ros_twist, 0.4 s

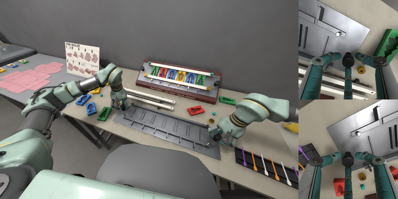R 366 -298 48, 0 0 -100, 91 42 0, 41, tips 0 -29 147, 25 15 146, -25 14 147. L 477 246 48, 0 0 -100, -69 73 0, 41, tips 0 29 146, 25 -14 146, -24 -14 146. Base. Camera 104 12 542, 68 11 -73, 16 -99 0

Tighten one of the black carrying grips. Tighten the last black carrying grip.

right_twist: {linear: {x: -0.001, y: 0.000, z: -0.001}, angular: {x: 0.00, y: 0.00, z: 0.00}}
right_gripper: {position: 0.037}
right_thumb: {thumb_x: 0.000, thumb_y: 0.010, thumb_z: 0.000}
right_index: {index_x: -0.009, index_y: -0.005, index_z: 0.000}
right_middle: {middle_x: 0.010, middle_y: -0.004, middle_z: 0.000}
left_twist: {linear: {x: 0.000, y: -0.001, z: 0.000}, angular: {x: 0.00, y: 0.00, z: -0.01}}
left_gripper: {position: 0.037}
left_thumb: {thumb_x: 0.000, thumb_y: -0.008, thumb_z: 0.000}
left_index: {index_x: -0.008, index_y: 0.006, index_z: 0.000}
left_middle: {middle_x: 0.009, middle_y: 0.004, middle_z: 0.001}
cmd_vel: {linear: {x: 0.000, y: 0.000}, angular: {z: 0.000}}
